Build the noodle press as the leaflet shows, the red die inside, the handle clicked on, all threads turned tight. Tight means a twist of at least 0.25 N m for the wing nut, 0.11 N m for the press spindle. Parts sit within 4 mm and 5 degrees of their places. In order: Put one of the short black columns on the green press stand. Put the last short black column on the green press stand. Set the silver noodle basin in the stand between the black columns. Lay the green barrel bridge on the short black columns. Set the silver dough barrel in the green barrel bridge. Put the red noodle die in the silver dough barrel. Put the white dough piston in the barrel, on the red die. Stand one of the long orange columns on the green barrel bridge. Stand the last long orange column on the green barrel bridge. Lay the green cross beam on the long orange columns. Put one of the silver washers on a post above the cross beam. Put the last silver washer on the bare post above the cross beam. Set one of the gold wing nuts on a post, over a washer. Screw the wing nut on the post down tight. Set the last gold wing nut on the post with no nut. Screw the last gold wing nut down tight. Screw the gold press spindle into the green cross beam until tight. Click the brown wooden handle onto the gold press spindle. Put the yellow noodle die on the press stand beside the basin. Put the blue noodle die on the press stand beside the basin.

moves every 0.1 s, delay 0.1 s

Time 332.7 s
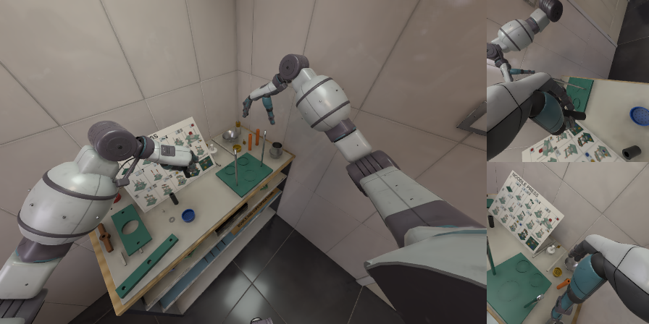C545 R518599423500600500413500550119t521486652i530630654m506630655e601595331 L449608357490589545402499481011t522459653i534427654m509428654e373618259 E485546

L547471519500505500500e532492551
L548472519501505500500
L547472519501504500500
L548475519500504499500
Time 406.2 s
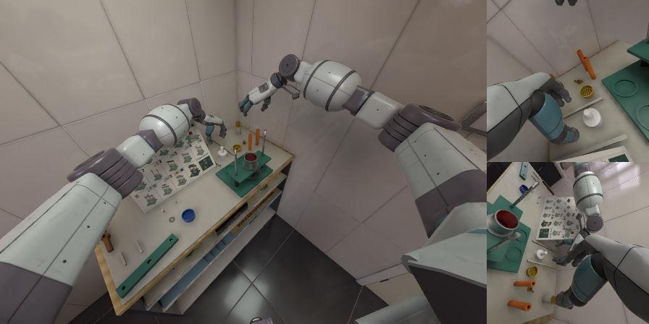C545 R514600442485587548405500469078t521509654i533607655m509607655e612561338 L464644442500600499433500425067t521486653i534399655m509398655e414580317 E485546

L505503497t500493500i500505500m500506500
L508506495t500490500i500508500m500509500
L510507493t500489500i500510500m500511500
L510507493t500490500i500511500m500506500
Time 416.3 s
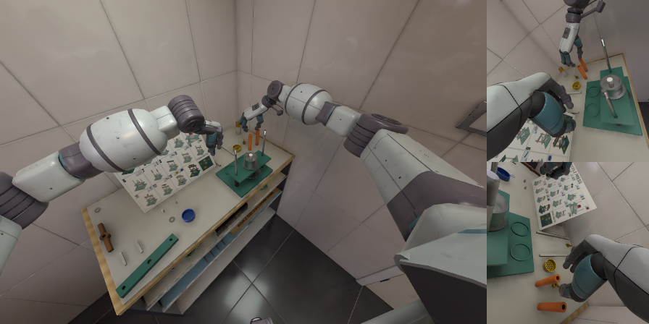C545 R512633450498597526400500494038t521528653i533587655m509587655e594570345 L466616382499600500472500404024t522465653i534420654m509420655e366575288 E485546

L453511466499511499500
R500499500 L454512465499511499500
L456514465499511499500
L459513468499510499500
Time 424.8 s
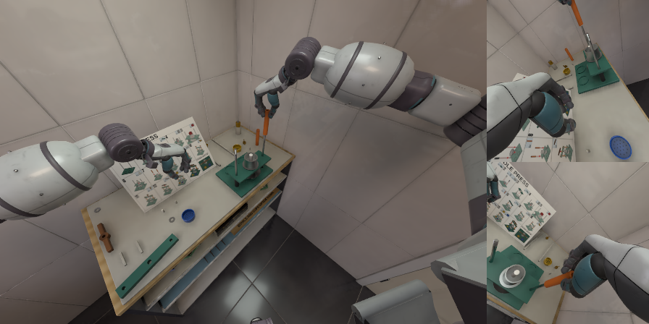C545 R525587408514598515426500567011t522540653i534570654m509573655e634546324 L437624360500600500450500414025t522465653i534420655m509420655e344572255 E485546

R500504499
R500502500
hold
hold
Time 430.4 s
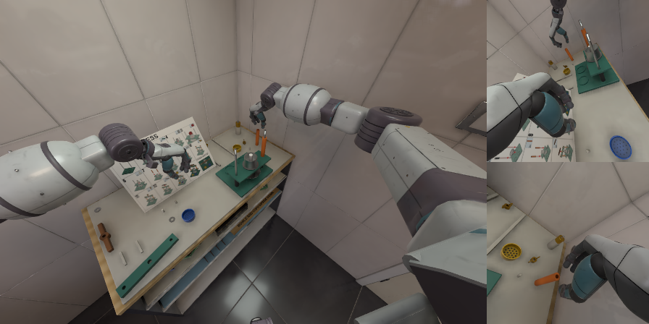C545 R525633462522597514445500583040t521528653i534589654m509588654e598565344 L437624360500600500450500414025t522465653i534420655m509420655e344572255 E485546

R493516499t500505500i500498500m499498500
R492522499t500500501i500500501m500499500
R494522500t500503500i500499500m500498500
R497520501t500499500i500499500m500501500
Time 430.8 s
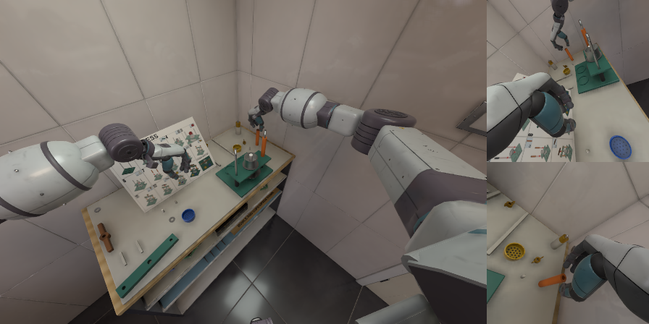C545 R522640462522597514445500583038t521529653i534588655m509587654e596567345 L437624360500600500450500414025t522465653i534420655m509420655e344572255 E485546

R500518501
R502515501
R502512501501501500500
R502508501
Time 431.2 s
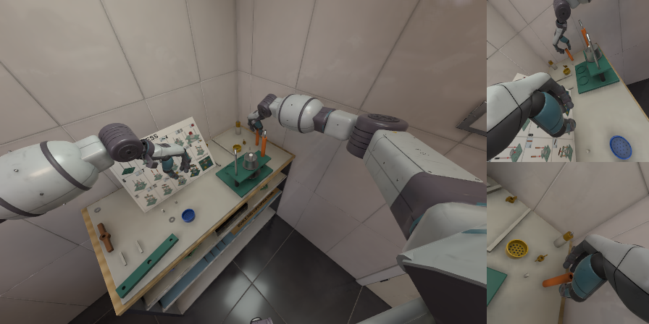C545 R522646462522597514445500584038t521529653i533587654m509588654e594571345 L437624360500600500450500414025t522465653i534420655m509420655e344572255 E485546

R501503500500500500500
hold
R500500500
Rt500501500i500499500m500499500
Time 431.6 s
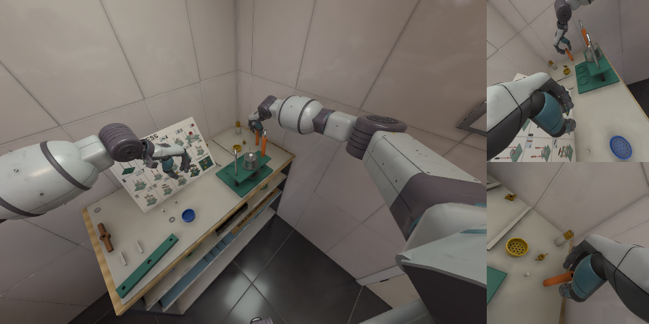C545 R522647462522597514445500584038t521529653i533587654m509588654e594571345 L437624360500600500450500414025t522465653i534420655m509420655e344572255 E485546

Rt500504500i500495500m500496500
hold
Rt500504500i500495500m500495500
Rt500503500i500495500m500495500
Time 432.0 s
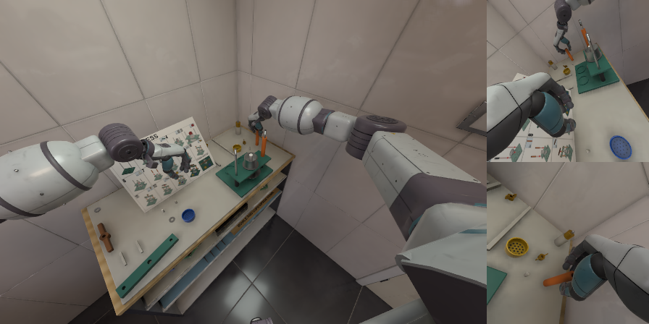C545 R522647462522597514445500584030t522533653i533582655m509583654e594571345 L437624360500600500450500414025t522465653i534420655m509420655e344572255 E485546

Rt500503500i500495500
Rt500503500i500495500m500495500
Rt500504500i500495500m500495500
Ri500495500m500495500
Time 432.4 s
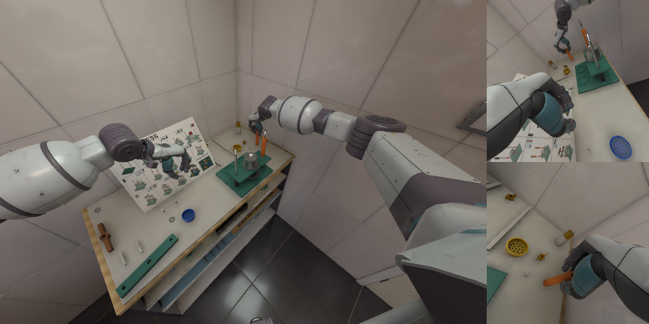C545 R522647462522597514445500584020t522536653i534576655m509577654e594571345 L437624360500600500450500414025t522465653i534420655m509420655e344572255 E485546

Rt499504500i500495500m500495500
Rt499504500i500495500m500495500
Rt500499500i500495500m500501500
Rt500503499i500498499m500498499
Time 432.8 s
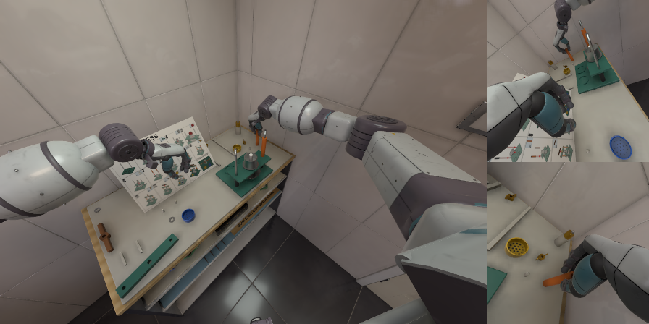C545 R522647462522597514445500584014t521538654i534571655m509574655e594571345 L437624360500600500450500414025t522465653i534420655m509420655e344572255 E485546

Rt501510497i499497498m500496498
Rt501514496i499496498m500494498
Rt501511497i499497498m500496498
R500498500t501511498i499495499m499495498
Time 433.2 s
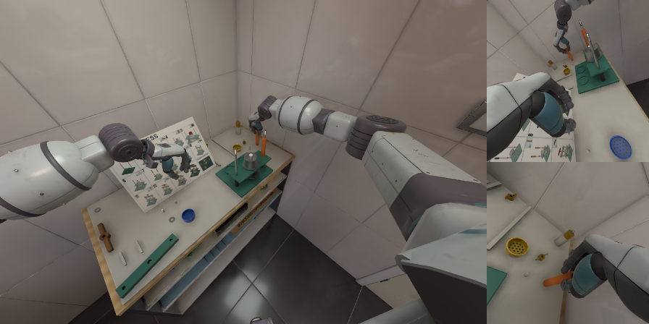C545 R522647462522597514445500584012t521540653i534571654m509574654e594571344 L437624360500600500450500414025t522465653i534420655m509420655e344572255 E485546

R500489500m499494498
R500478500t501511497e505487501
R500469499i499494498
R499465495500498500500t501512496m500494497
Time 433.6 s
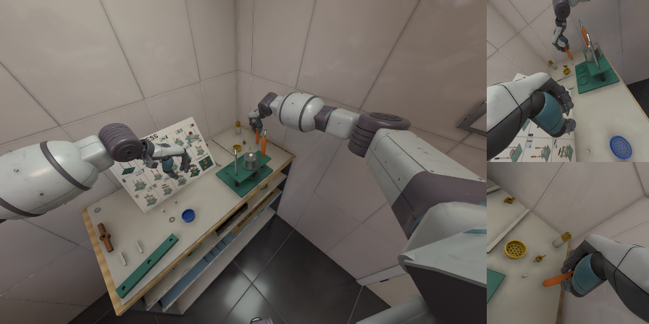C545 R523640462522597515445500584011t521540653i534571655m509573655e596567345 L437624360500600500450500414025t522465653i534420655m509420655e344572255 E485546

R494462484500494500500
R490459472500489500500
R487458461500485500500t502513496i498494497m500494497e530481490
R486462455499482500500t502515496i498493497m500493497e530481489
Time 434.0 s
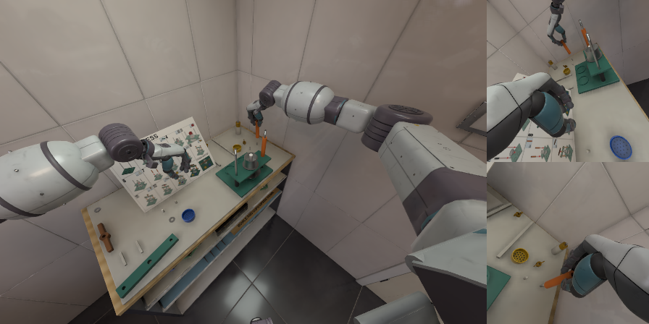C545 R519624452520596518434499576011t521541653i534570655m509573654e605561342 L437624360500600500450500414025t522465653i534420655m509420655e344572255 E485546

R485464453499481500500
R485465453499480500500
R485464454499480500500m499493497
R485464454499479500500
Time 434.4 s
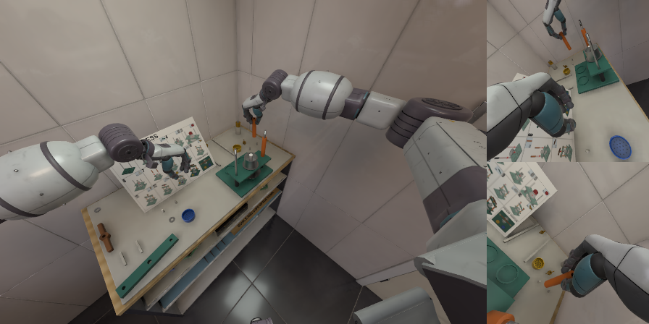C545 R513609434515596524416499555011t521541653i533571654m509573654e616555337 L437624360500600500450500414025t522465653i534420655m509420655e344572255 E485546

R484466452498479500500
R484466452498479500500e513486493
R484465453499479500500e511485494
R485467453499479500500
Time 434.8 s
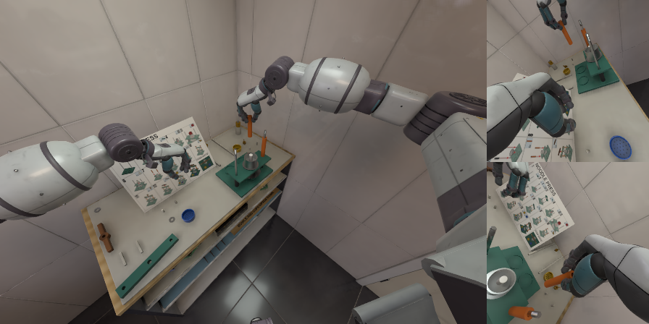C545 R506595415508596527404500528011t521541653i533571654m509573654e622550334 L437624360500600500450500414025t522465653i534420655m509420655e344572255 E485546

R484468452499479500500
R484469452498479500500
R484470452498479500500
R484473453498479500500e500492500
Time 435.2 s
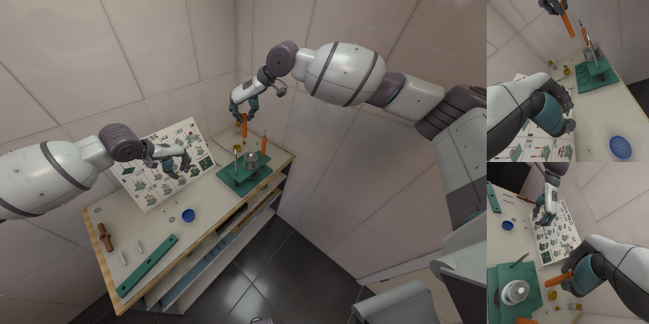C545 R500583395500596528400501500011t521541653i533571654m509573654e624547332 L437624360500600500450500414025t522465653i534420655m509420655e344572255 E485546

R484477453499479500500e498493501
R485481456499480500500e497495503
R488490464498484500500e496499503
R491496475498489500500
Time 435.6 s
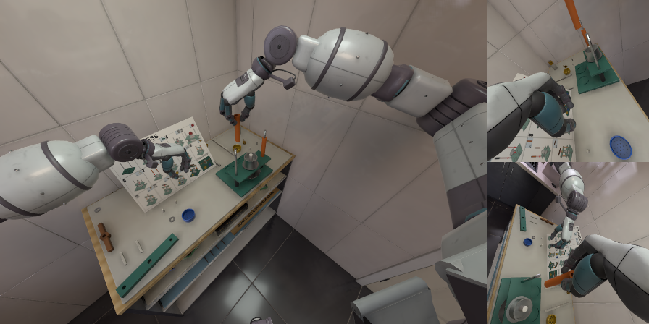C545 R494576378493596527404501473011t521541653i533571654m509573654e623545333 L437624360500600500450499414025t522465653i534420655m509420655e344572255 E485546

R495496487
hold
hold
R500500501499500501500
